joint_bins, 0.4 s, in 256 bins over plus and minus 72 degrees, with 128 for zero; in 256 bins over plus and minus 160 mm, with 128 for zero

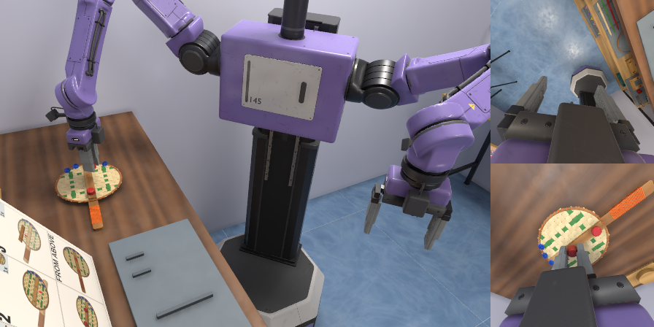R joints 170 38 -29 124 -38 -42 -88, 349 -446 74, 0 0 -100, 98 21 0, 20. L joints 151 53 32 105 -31 -95 60, 478 318 225, 0 0 -100, 0 -100 0, 94. Torso joints 715. Base. Camera 1048 184 712, -79 -22 -58, -31 95 6

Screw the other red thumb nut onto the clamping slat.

122 123 125 127 136 136 109 1 128 128 128 128 128 128 128 255 128 128 128 128
